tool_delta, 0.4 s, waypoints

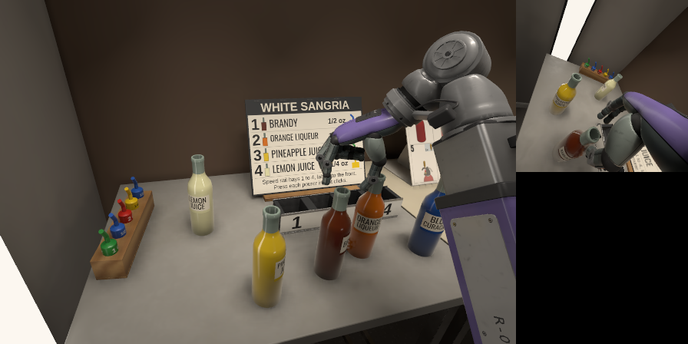R 164 238 432, 0 100 0, -93 0 37, 50, tips 15 15 122, 23 80 123, 6 80 123, -9 31 78, -18 32 70. Base. Camera 466, 1 46 89, 100 -3 0

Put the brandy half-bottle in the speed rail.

R499500548500500500489t500505500i500493500m500492500r500500499l501500500 B500500500
